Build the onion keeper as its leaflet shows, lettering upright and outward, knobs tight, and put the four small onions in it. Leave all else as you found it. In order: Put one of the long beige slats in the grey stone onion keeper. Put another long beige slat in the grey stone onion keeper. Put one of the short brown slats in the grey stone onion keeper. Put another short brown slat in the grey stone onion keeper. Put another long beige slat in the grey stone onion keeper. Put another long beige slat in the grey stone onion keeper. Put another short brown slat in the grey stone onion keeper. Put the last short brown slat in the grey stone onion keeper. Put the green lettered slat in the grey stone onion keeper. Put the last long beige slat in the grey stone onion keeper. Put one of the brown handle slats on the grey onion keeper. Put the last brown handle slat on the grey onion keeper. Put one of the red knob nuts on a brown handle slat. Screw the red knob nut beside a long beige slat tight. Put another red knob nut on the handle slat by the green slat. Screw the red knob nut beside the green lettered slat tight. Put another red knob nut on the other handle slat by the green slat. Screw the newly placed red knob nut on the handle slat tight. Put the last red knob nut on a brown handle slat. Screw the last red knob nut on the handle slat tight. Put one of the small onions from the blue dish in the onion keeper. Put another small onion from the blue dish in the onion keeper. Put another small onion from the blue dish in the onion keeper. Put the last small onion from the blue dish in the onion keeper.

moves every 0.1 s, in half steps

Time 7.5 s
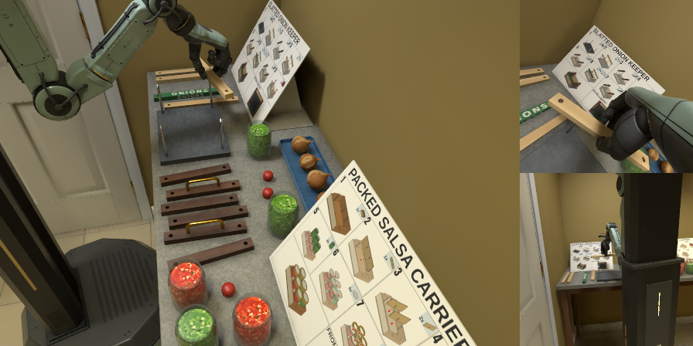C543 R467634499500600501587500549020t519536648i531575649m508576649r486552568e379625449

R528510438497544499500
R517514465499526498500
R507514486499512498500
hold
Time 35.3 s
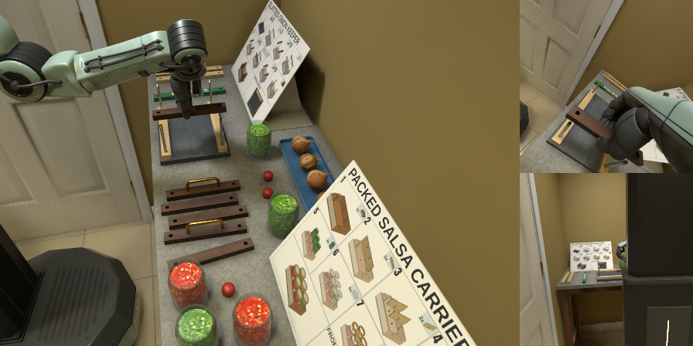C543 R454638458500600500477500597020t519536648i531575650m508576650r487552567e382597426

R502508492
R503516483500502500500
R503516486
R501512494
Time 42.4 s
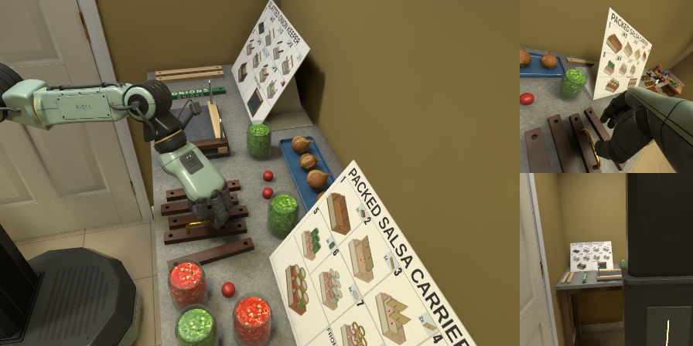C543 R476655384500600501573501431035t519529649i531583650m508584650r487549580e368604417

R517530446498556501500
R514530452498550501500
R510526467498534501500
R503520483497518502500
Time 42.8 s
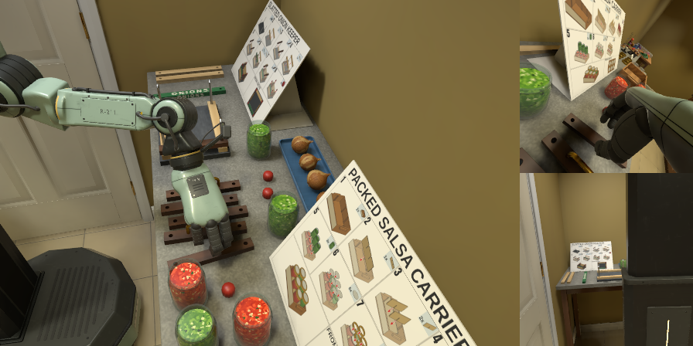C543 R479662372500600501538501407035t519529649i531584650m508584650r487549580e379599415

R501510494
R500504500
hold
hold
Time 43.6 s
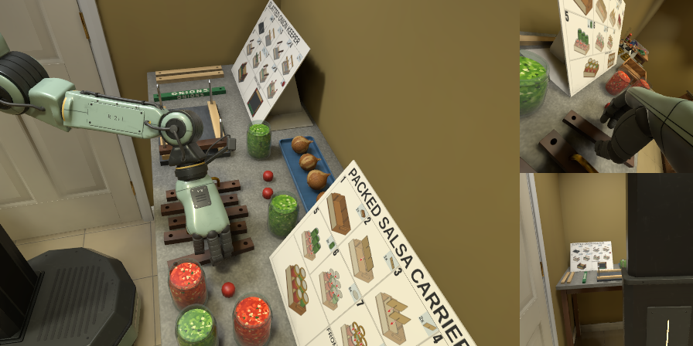C543 R479670371499600500535500406035t519529649i531584650m508584650r487549580e382597415

R500534500
R500522500
hold
R498502501
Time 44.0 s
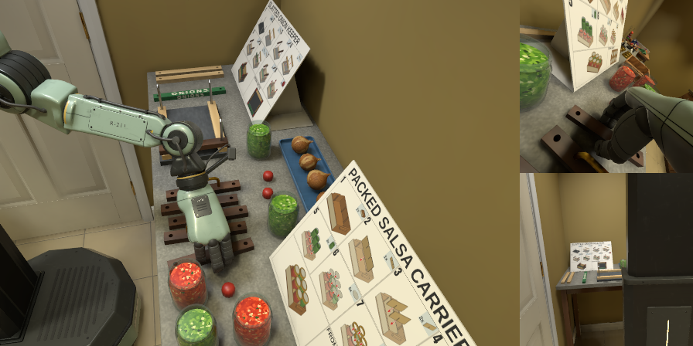C543 R480675371500600500535500406035t519529649i531584650m508584650r487549580e383596414

hold
Rt500503500i500497500m500496500
Rt500504500i500495500m500495500
Rt500505500i500495500m500495500
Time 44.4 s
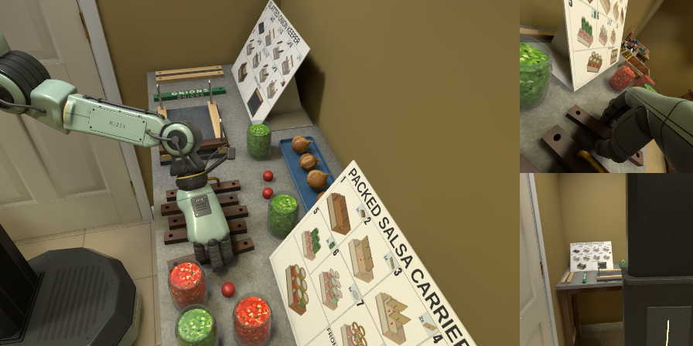C543 R480675372501600500535500406032t519530649i531582650m508581650r487549580e382597414

Rt500504500i500495500m500495500
Rt500504500i500495500m500495500
Rt500504500
Rt501514496i499494498m500494497r500500499
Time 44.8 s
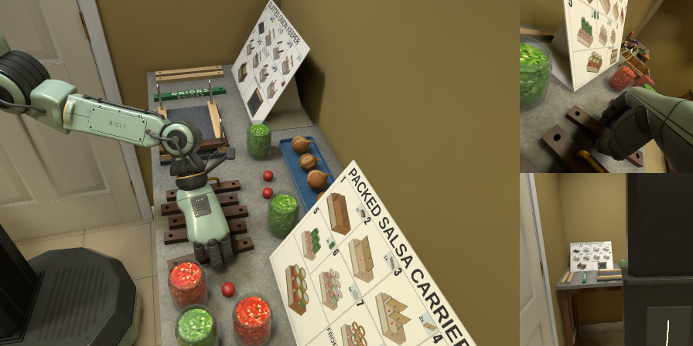C543 R479675372501600500535500406023t519534649i531576650m508576650r487549580e382597414

Rt503528490i498488495m499488494r500500496
Rt504533487i497485494m499486493
Rt503530489i498486495r500500496
Rt504532487i498484494m499484493r500500497
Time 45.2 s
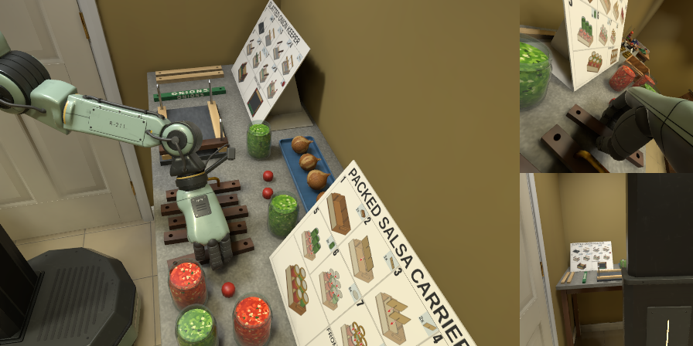C543 R479675372501600500535500406020t520537648i531576649m508575649r487549575e382597414

Rr500500497
Rt503531488i497485495m499485493r500501497
R500492500t503529489m499486494r500501497
R500476500t503528490i498486496r500501497
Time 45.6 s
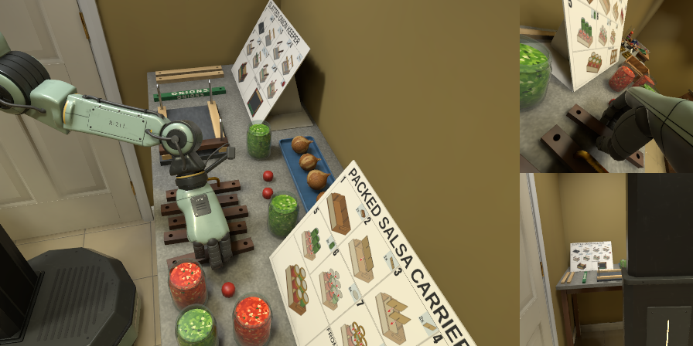C543 R479674372501600500535500406020t519537648i530576649m508575649r487550571e382597414

R501456504500498500500t503527490m499487494r500501497
R498438511500492500500t502526491
R491438530498480501500t502525491i498487496m500488495r500501498
R483454557498464501500t502524492
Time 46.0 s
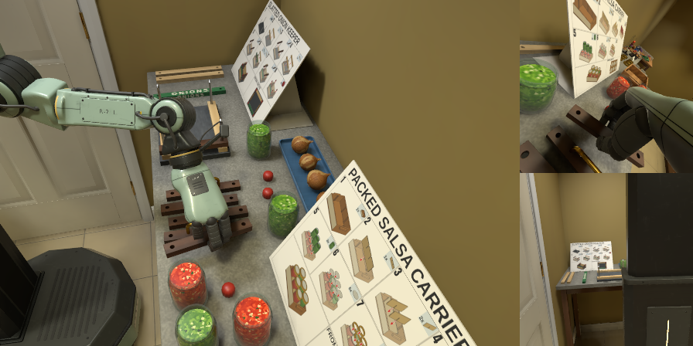C543 R478661376501600499546499411020t519537648i530576650m508576649r487551568e377600416

R478470579500452500500i498488496
R475478593501444502500t502523492m499489495
R474482599501440502500
R474482599501438502500
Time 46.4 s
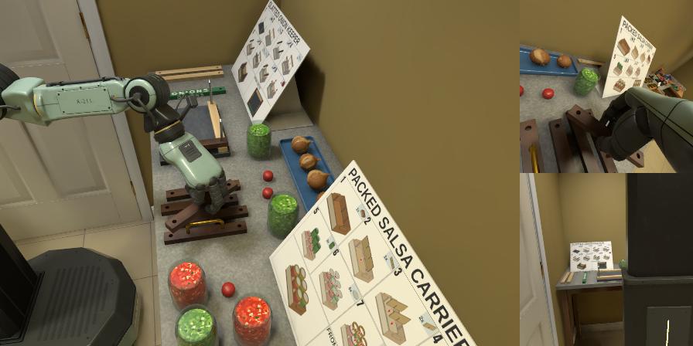C543 R473656397500600499579499438020t519536648i530576650m508576649r487551567e362606421

R474482599500438500500t502526491i499487496m500488495
R473482597502438499500t502527490i499486495m500487494
R471482598503438501500
R474482599503438501500
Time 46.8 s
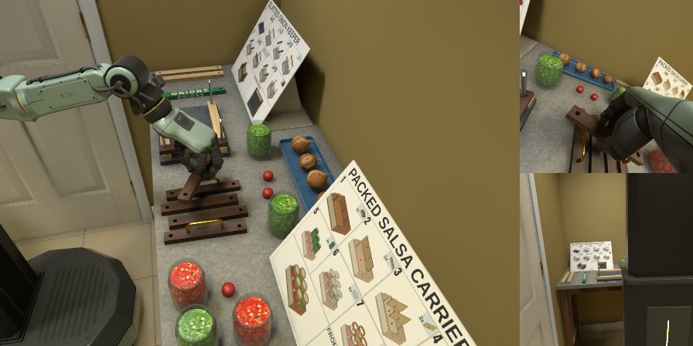C543 R467652418501600499598499481020t519536648i531575649m508576649r487551567e352609423

R475482600503438501500
R474482599501438502500
R472482600501438502500
R474482599504440502500
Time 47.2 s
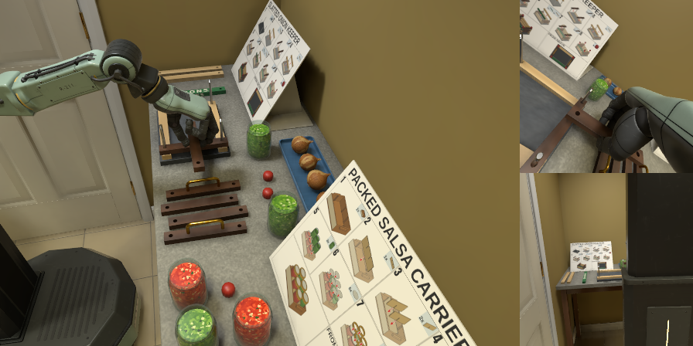C543 R461648440501600499596500527020t519536648i531575649m509576649r487551567e349609425

R474482599504440502500
R474482599501438502500
R474482599501438502500
R474482599504438502500
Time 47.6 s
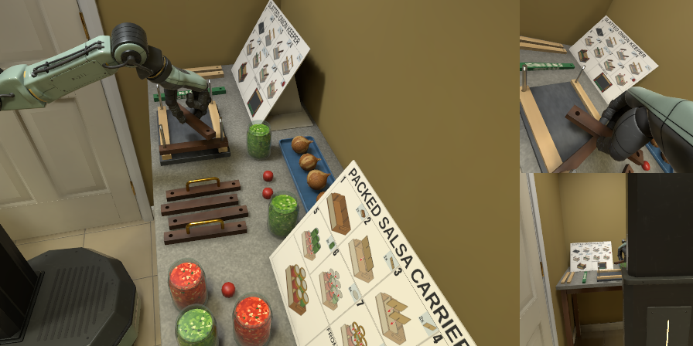C543 R455644462501600499573501568020t519536648i531575649m509576649r487551567e353609427

R474480599504438502500
R472480600501438502500
R474480601501438502500t504527490
R475482600501438502500
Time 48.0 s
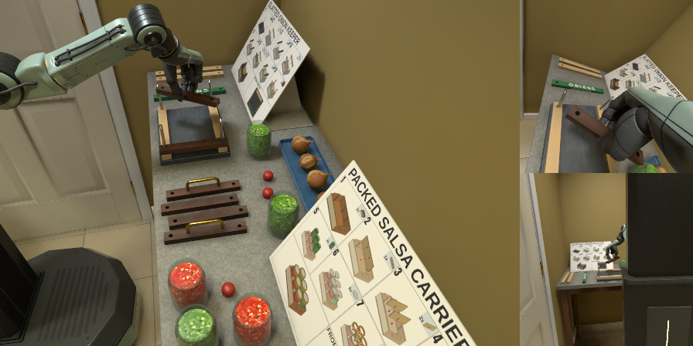C543 R450640481501600499540501592020t519536648i531575649m509576649r487551567e362606432

R474482599503440501500
R474480599504440502500
R475484593502442503500
R478490582501448502500t504528490m499486494
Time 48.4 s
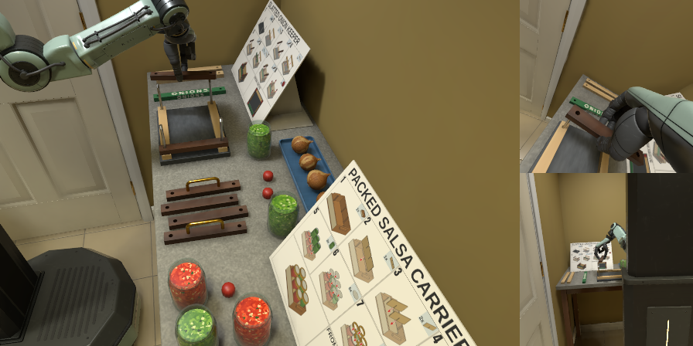C543 R444636504500600499490501600020t519537648i531575649m509576649r487551567e373600441

R483496562501464502500
R490504533501482502500
R496506512503492501500
hold
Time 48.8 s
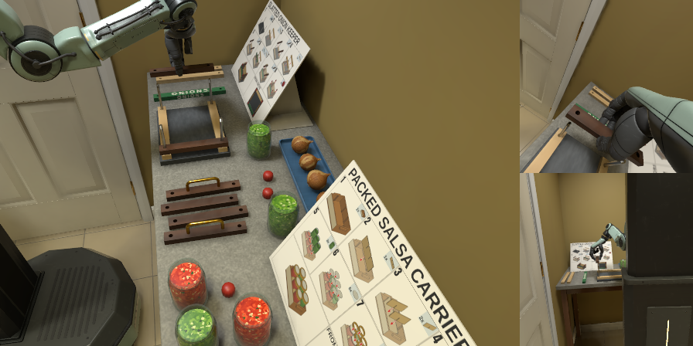C543 R442637511500600500477500597020t519537648i531575649m509576649r487551567e378597446

hold
hold
hold
R503512493498500501500
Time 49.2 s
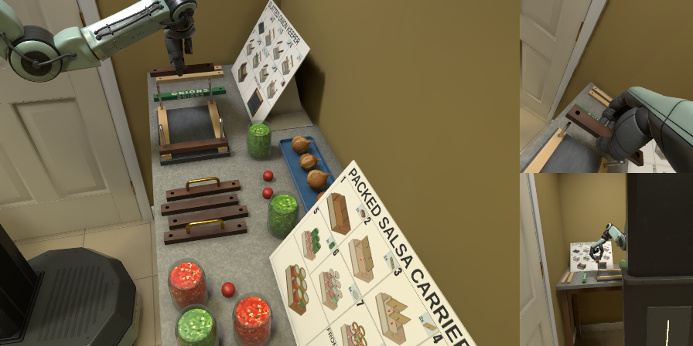C543 R442637511500600500477500597020t519537648i531575649m509576649r487551567e378597446

R503524486
R502526489t503527490m499487494
R501522497
R500516500
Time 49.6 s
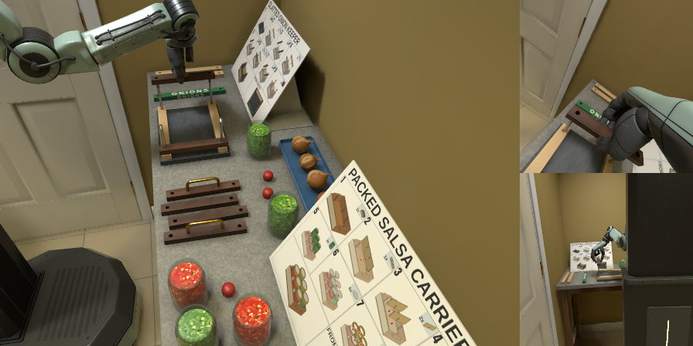C543 R442642509499600500477500597020t519536648i531575649m509576649r487551567e378597445

R500512500
R500510500
R500508500
R500504500
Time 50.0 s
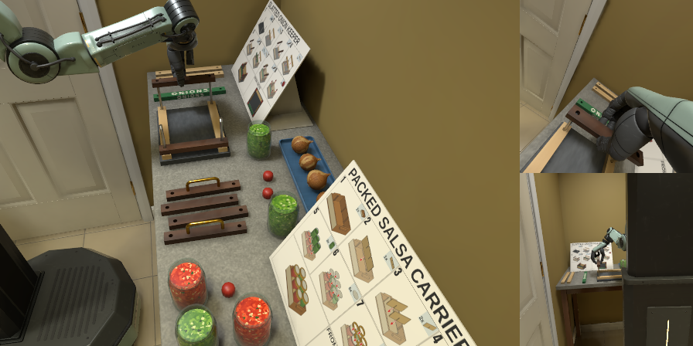C543 R442645509499600499477500597020t519536648i531575649m509576649r487551567e377598445

hold
hold
R499506498500496500500
R499512498501492502500
R500510500501504502500
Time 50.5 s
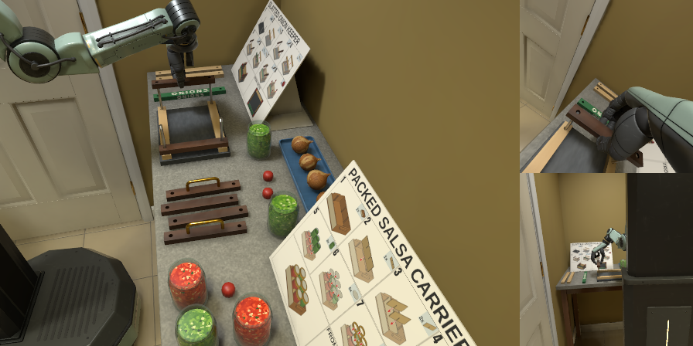C543 R442646509499600500474500597020t520537648i531576649m509576649r487551567e378597446

R500506500500516500500t503528490i497485495m499486494
R499506498499508498500
R497506499500494500500
R500504500
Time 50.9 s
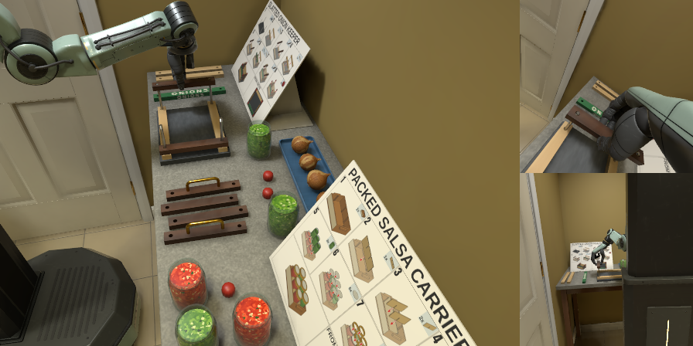C543 R442647509499600500478500598020t519537648i530575649m509576649r487551567e377598445

hold
hold
hold
R498514501
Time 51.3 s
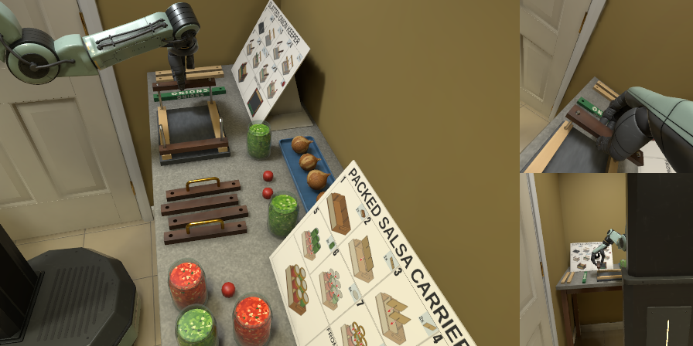C543 R442648509499600500477500597020t519537648i530575649m509576649r487551567e377598445

R500530500
R500542500
R500550500
R499552498
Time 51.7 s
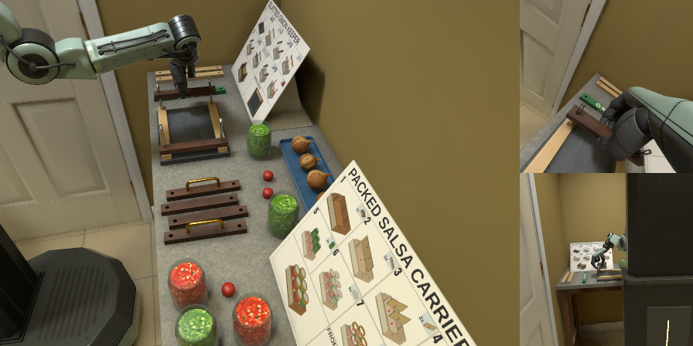C543 R442657509498600500477500597020t519537648i530575649m509576649r487551567e377598445

R499548498
R500538500
R500526500t503521493i499489497m499489496
R500512500t501507498i500496499m500496499
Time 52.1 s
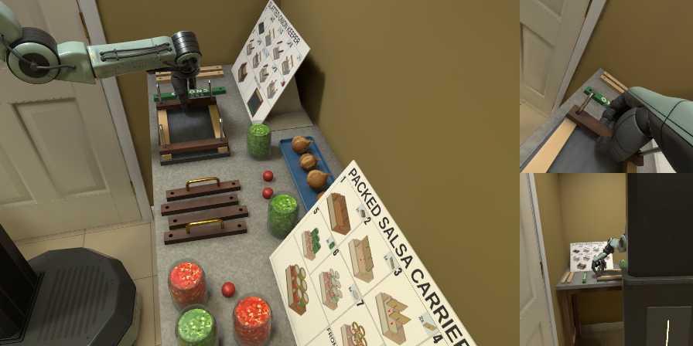C543 R442665509498600500477500597020t519537648i530576649m509576649r487551567e377598445

Rt500499500i499500500m500501500
Ri499501500
Rm500501500
Rt500500499i500501500m500501500
Rt500498500i500503500m500503500
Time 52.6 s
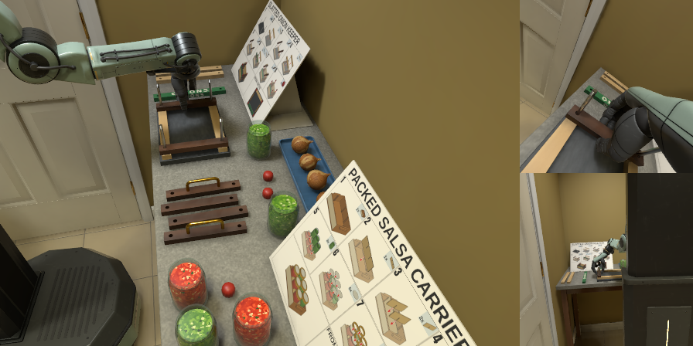C543 R442666509499600500477500597025t519534648i530578650m509578650r487551567e377598445

Rt500495500i500506500m500505500r500499503
R500500500t500495501r500498507
Ri501502500r500497508
Rr500499507
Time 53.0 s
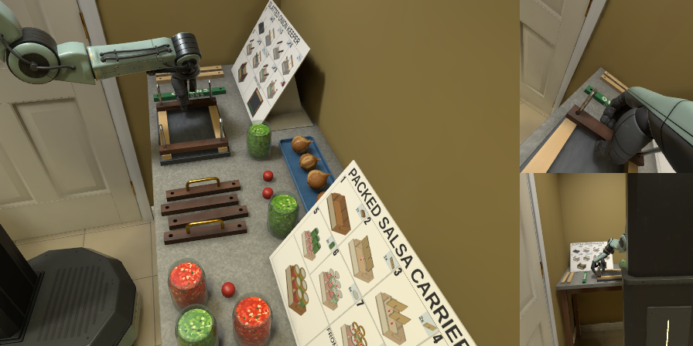C543 R442666509499600500477500597035t519529649i530583650m509583650r487549574e377598445

Rt501500500r500500505
hold
Rr500500502
hold
R500498500
R499486503
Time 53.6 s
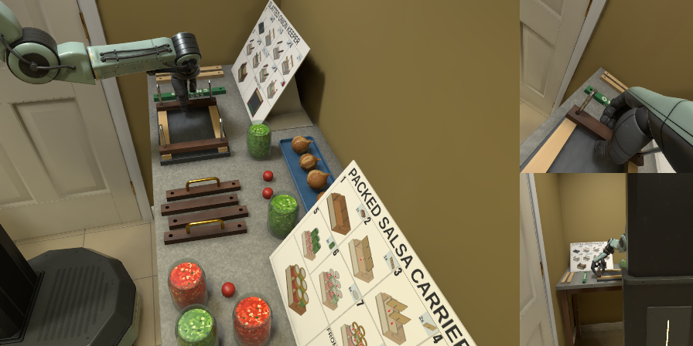C543 R442666509499600500477500597035t520529649i531583650m509583650r487549580e377598445

R500470507
R498454526i500501500
R498444547
R496442570
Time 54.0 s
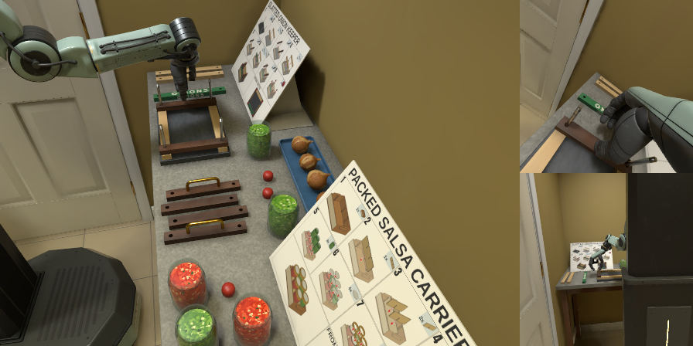C543 R442656515499600500477500597035t520529649i531583650m509583650r487549580e378597448

R495446583500500500500
R495448587
R495448587
R494446588
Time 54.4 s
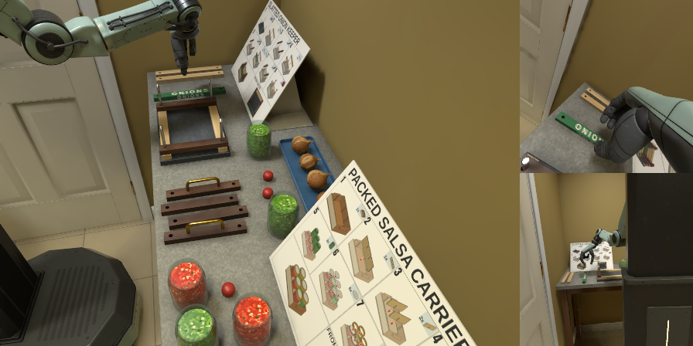C543 R441644534499600499477500597035t520529649i531584650m509583650r487549580e382591458

R494446588502498499500
R495446587
R495446587
R494448585
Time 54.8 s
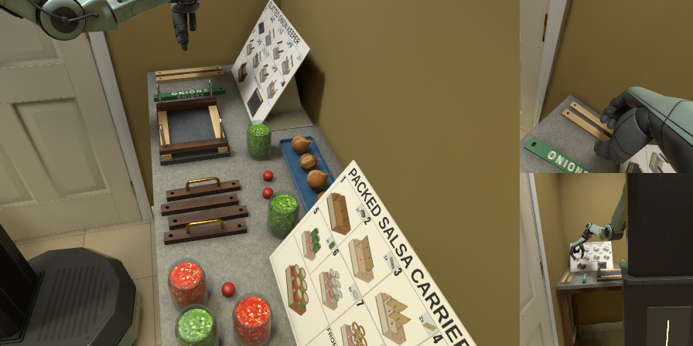C543 R440634551499600500476500597035t520529649i531584650m509583650r487549580e387581470

R495452580
R498462562
R498474540
R499486517
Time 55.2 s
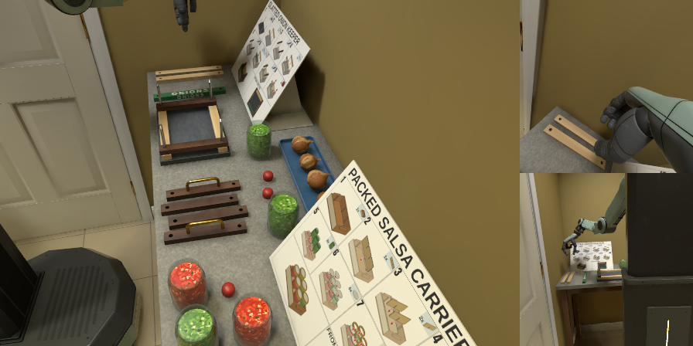C543 R439624568499600499476500597036t520529649i531584650m509583650r487549580e390572480

R501494504
hold
hold
R500504500
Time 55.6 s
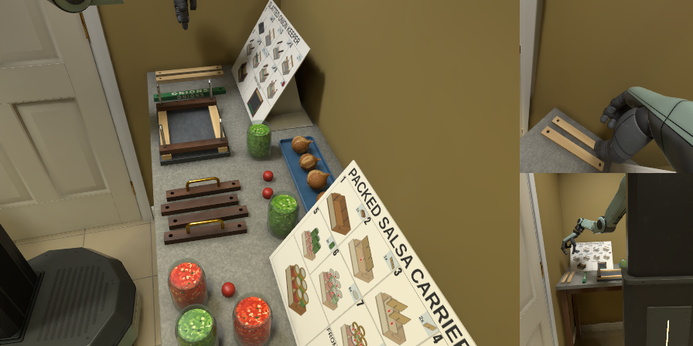C543 R439623568500600500476500597036t520529649i531584650m509583650r487549580e390571480

R500512500e497514499
R499524498e497528499
R499536498e497538499
R500544500e498540501
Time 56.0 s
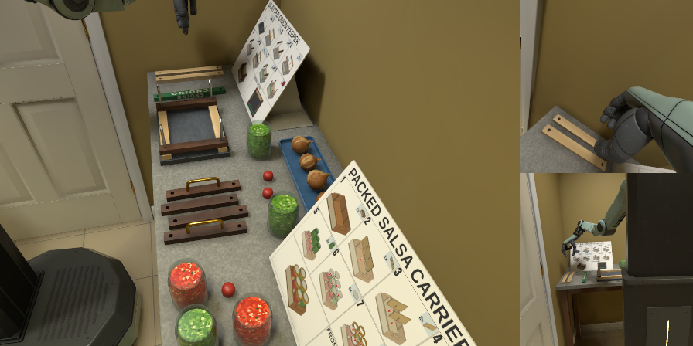C543 R439629568500600500477500597036t520529649i531584650m509583650r487549580e389577480

R500554500e498542501
R500548500e498542501
R500540500e498542501
R500538500e498542501
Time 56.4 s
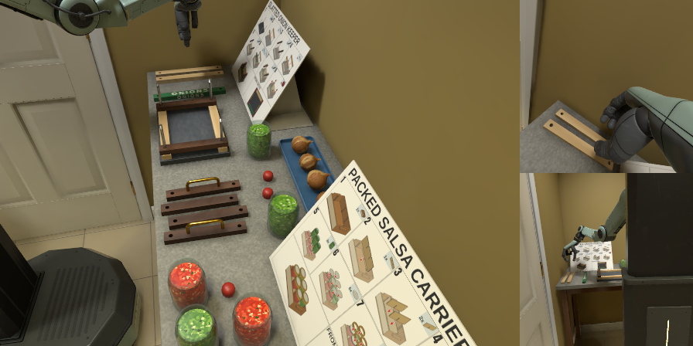C543 R439639568499600500476500597036t520529649i531584650m509583650r487549580e389586480

R500542500e498542501
R500542500e498542501
R500540500e498542501
R500538500e498542501
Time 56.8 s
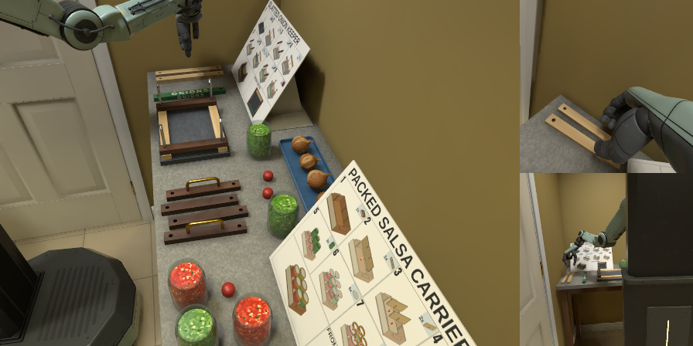C543 R439649568500600500476500597036t520529649i531584650m509583650r487549580e389595480

R500540500e500542500
R500542500e500542500
R500542500e498542501
R500540500499500498500e497542499
